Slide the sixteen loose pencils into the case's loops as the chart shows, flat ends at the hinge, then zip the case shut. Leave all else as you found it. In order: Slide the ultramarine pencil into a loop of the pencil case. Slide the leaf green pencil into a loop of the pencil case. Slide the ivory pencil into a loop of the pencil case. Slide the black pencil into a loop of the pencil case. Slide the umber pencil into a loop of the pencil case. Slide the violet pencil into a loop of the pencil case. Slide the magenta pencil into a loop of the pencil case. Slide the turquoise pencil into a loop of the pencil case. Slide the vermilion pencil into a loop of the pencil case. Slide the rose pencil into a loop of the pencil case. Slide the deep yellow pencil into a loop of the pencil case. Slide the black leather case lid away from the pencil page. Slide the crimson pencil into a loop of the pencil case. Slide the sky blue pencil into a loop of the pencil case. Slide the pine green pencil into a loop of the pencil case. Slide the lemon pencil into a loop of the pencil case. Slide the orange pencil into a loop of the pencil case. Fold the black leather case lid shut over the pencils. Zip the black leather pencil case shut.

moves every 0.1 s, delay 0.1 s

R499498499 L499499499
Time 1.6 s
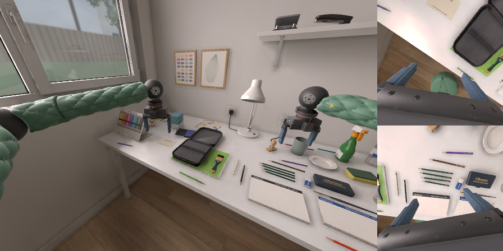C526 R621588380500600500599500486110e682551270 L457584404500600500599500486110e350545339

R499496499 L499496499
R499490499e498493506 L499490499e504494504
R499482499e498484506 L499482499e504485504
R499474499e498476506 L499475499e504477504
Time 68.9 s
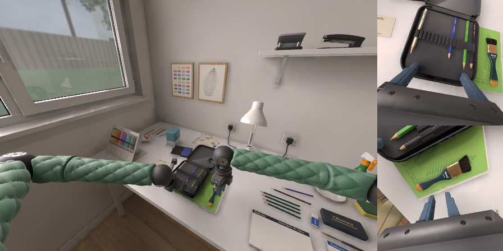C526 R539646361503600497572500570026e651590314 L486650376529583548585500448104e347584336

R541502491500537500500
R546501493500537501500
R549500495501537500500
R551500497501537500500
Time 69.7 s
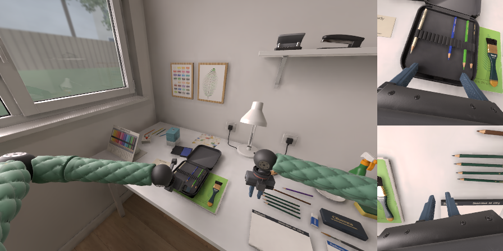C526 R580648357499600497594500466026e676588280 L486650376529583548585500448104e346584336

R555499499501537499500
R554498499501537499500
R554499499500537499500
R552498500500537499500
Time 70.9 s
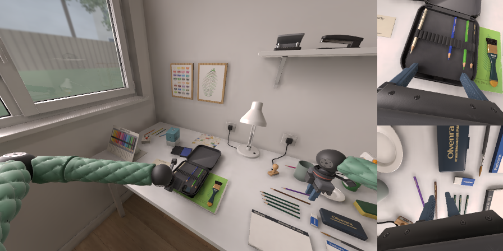C525 R642645355499600500460500408026e690576240 L485650376529583548586500448104e346584336

R510503497500512499500
R504503499500506499500
R501501500
hold
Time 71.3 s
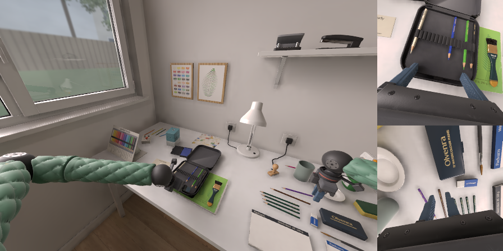C525 R647647354500600500445500417026e690575237 L485650376529583548586500448104e346584336

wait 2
R499499499
R498499499
R497499499
R497498500
hold
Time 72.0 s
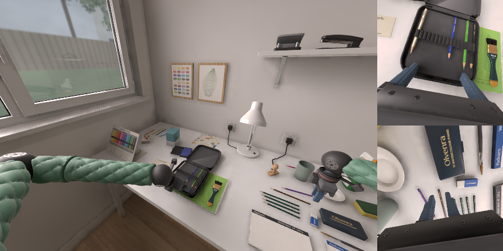C525 R646647354500600500445500416026e690575237 L485650376529583548586500448104e346584336

hold
R499499500
R497504502
R494511505
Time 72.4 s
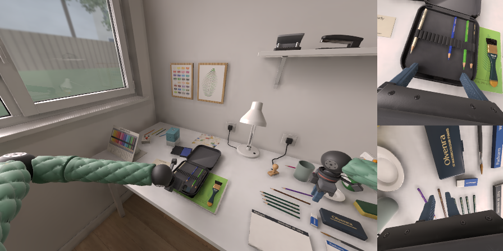C525 R646647354500600500445500416026e690575237 L485650376529583548586500448104e346584336

R491519508
R491523509500500500500e496510518
R493522506e496509516
R495518503e497507511
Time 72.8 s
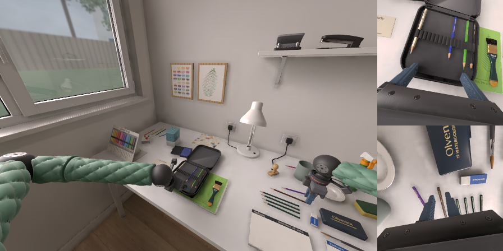C525 R643656358500600500445500416026e689578242 L485650376529583548586500448104e346584336

R498511500
R499506500
hold
hold
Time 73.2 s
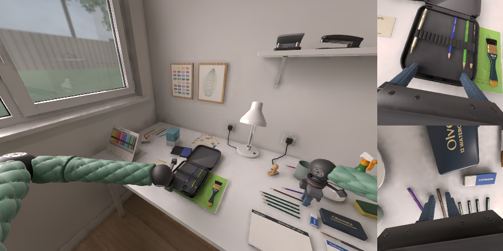C525 R642661358500600500445500416026e689580244 L486650376529583548586500448104e346584336

R499499499500500500474
hold
hold
hold
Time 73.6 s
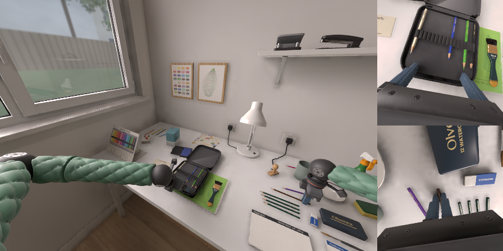C525 R642661358500600500445500416007e689580244 L486650376529583548586500448104e346584336

hold
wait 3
R499490500
R498480500500498500500
R492467501500494500500
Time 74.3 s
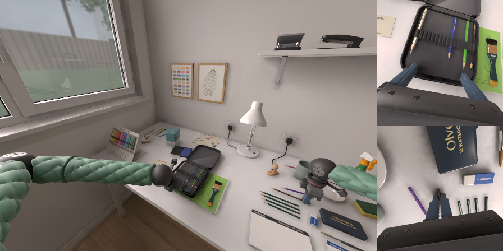C525 R642658358500600500445500416007e689580244 L485650376529583548586500448104e346584336

R483461503499489499500
R470467506499480498500
R459480508499472497500
R452489509499467497500e490507537 L499510500
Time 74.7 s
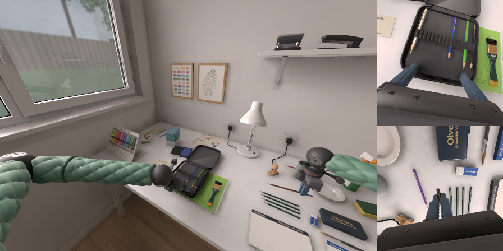C525 R633646360502600499465500406007e689578247 L486650376529583548586500448104e346584336

R447493511499463497500e488508541
R445495512500462497500e486509542
R443496514500462497500e483509546 L499509500
R441495517501463497500
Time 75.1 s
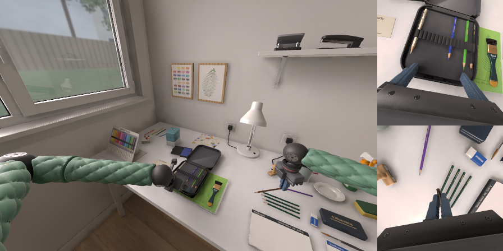C525 R611643365507600501519500402007e684581262 L486650376529583548586500448104e346584336

R441495520501465498500
R440494524502467498500
R441494527502470498500e470507553
R443494531502475499500e466504554
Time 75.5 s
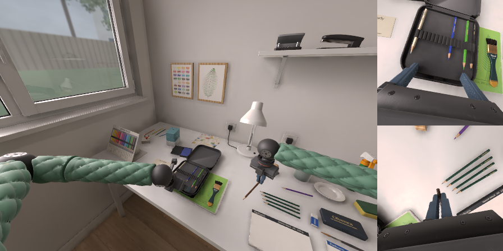C526 R586641375509599507565500424007e675585282 L486650376529583548586500448104e346584336

R445494535502479499500e463504553
R448494539501484499500e460504552
R450495542501489500500e457503551
R454495545501494500500
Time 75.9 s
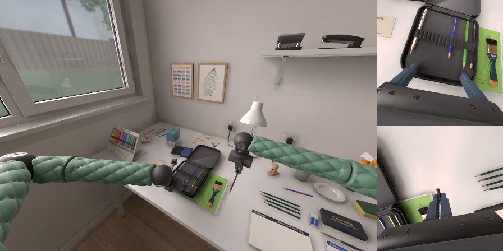C526 R564640390508599510584499445007e661586304 L486650376529583548586500448104e347584336

R457495547
R458494549
R461496547
R465503542e454501533
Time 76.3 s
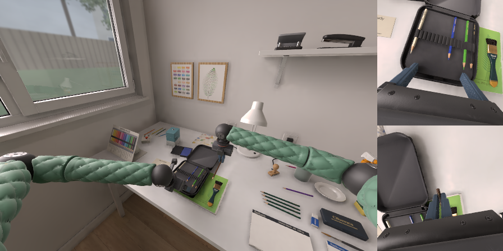C526 R545638411507599511586499448007e641586323 L486650376529583548586500448104e347584335

R471511535
R483515522
R494517510501500500500 L500509500
R500511502
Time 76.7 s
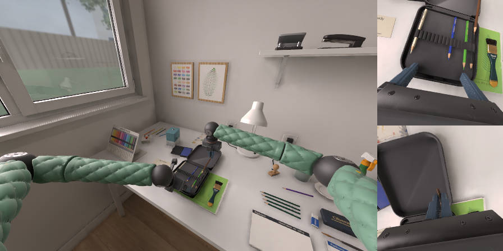C526 R535643423508599511586499448007e626587334 L486650375529582548586500448104e347584335

R501504499
hold
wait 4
R503499499
hold
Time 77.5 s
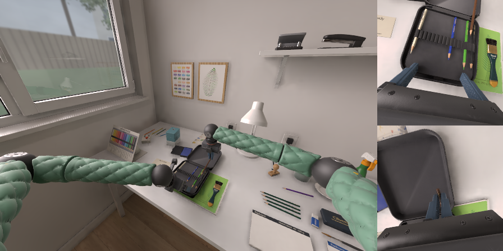C526 R535645424508599511586499448007e625589334 L486650375529582548586500448104e347584335

hold
hold
R500500498
R499503495500499501500
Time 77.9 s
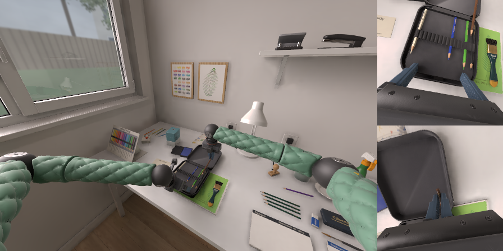C526 R535645424508599511586499448007e626589333 L486650375529582548586500448104e347584335

R497505491
R495505487499500501500
R493503485
R493501486499500501500
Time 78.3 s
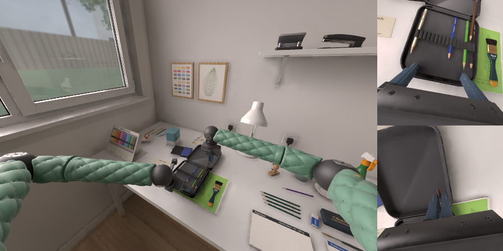C526 R533647420507599511586500449007e626591333 L486650376529582548586500448104e347584335

R494500488
R495499490
R494499489
R494498489
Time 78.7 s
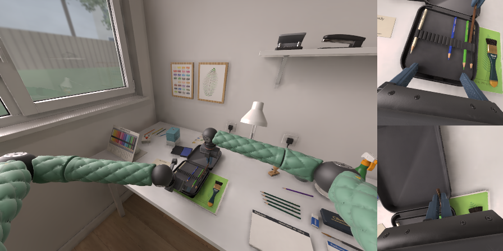C526 R531648415506599510586500449007e627592332 L486650375529582548586500448104e347584335

R494499488
R494499487
R493500487
R493499487
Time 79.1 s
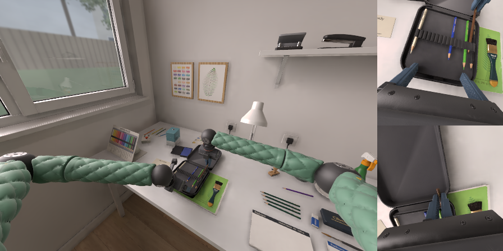C526 R528647411506599511586501448007e627593331 L486650375529583548585500448104e347584335

R492499487
R493499487
R493500487
R493500487
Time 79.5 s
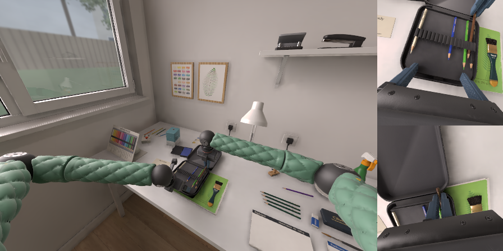C526 R526647407506599511586500448007e627594331 L486650375529583548585500448104e347584335

R493501487
R493501487498500501500
R493502487497500501500
R492502487497499502500
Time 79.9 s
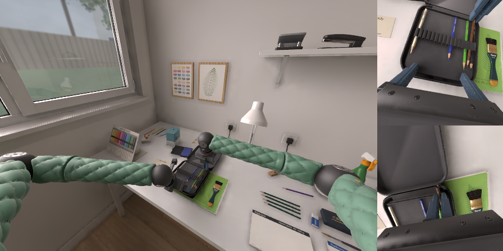C526 R523648403506599509586500448007e627595331 L486650375529583548585500448104e347584335

R492501487
R493499488499500501500
R495499490
R497499493
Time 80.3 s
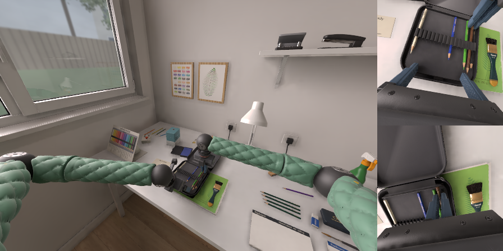C526 R520649398504600508586500449007e627597330 L486650375529583548585500448104e347584335

hold
hold
hold
R501499499500500500500
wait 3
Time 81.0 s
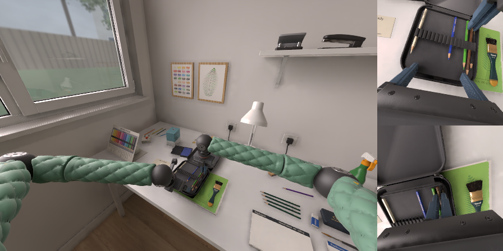C526 R520650398504600507586500448007e627597330 L486650375530583548585500448104e347584335

R501499499
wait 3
R501498499500500500510
R501498499500500500509
hold
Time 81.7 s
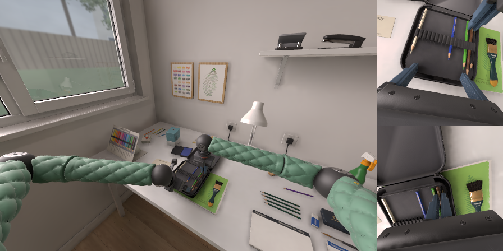C526 R520650398504600507586500448007e627598330 L486650375529583548585500448104e347584335

hold
R500498499
R500491499
R501481498500499500510
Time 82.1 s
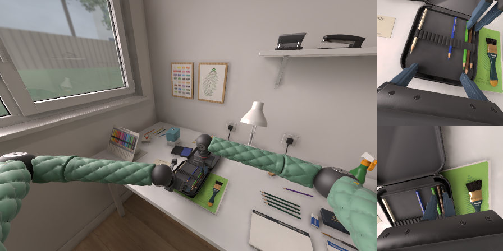C526 R520649398504600507586500448016e627597330 L486650376529583548585500448104e347584335

R509474497
R520473495
R537481491
R551493487e538494474
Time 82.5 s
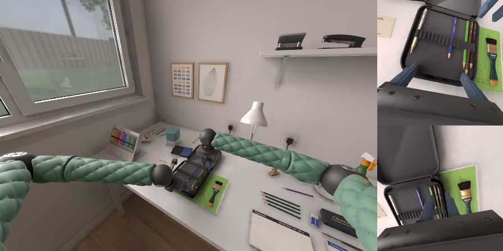C526 R526639396504600507586500449026e631593329 L486650375529583548585500448104e347584335

R559501486499501500500e543494468
R563502486
R562502485500502500500
R563502485500504500500
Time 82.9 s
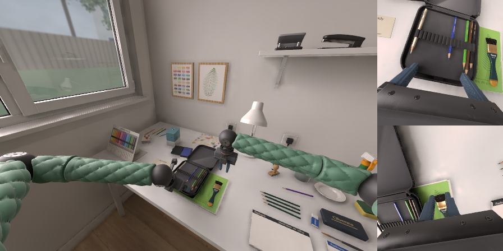C526 R551639390504600507585500448026e648591316 L486650376529583548585500448104e347584335

R564502485499507500500e537495459
R563502485499509500500e534493459
R563502485499511500500e532493458
R562502485499514500500
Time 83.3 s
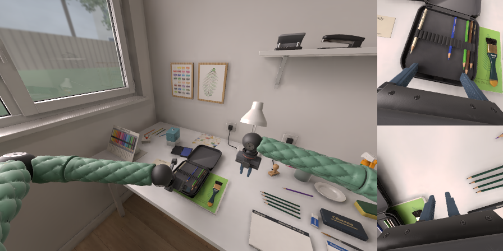C526 R578641384504600506579500439026e665588297 L486650376529583548585500448104e346584336

R562502485499517501500
R561502485499519501500
R563502484499523501500e521492460
R561502484499527501500e518492462
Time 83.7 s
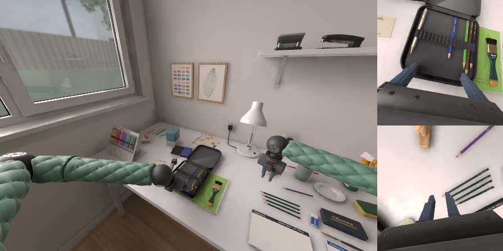C526 R604642378504600503561500421026e677586278 L486650376529583548585500448104e346584336

R563501485499531501500e516492463
R561501485499533501500e513493466
R562501485499536501500e512493466
R559502485500536502500e510493468
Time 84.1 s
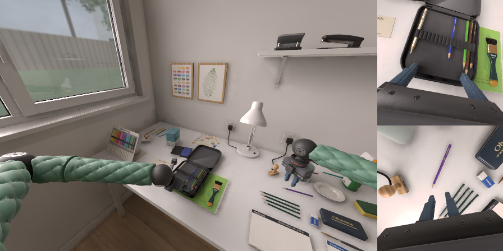C525 R631643371502600500518500402026e685582260 L486650376529583548585500448104e346584336

R556502486500534502500e508493472
R551502488500530501500
R538503491500523501500
R523504494501515500500
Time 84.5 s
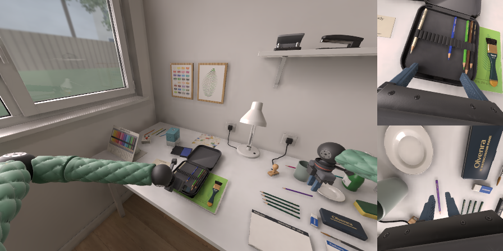C525 R655645366499600500470499405026e689578246 L486650376529583548585500448104e346584336

R509504497501507500500
R503502499
hold
hold
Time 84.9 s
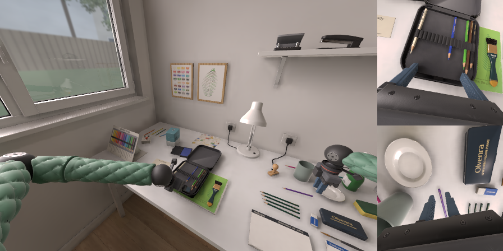C525 R659647365499600500461500408026e689577243 L485650376529583548585500448104e346584336

hold
hold
R498498499
R497498500
R497498500
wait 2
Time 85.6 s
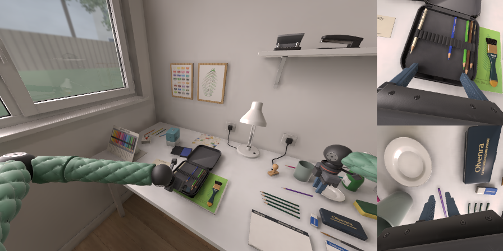C525 R658647365499600500461500408026e689578243 L486650376529583548585500448104e346584336

hold
R496504501
R493511503499500499500
R490519506
R489523507
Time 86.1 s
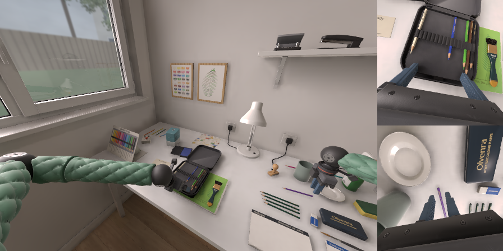C525 R657650366500600500461499408026e689579245 L486650376529583548585500448104e346584336

R491523505
R495518502
R497511501
R498505500
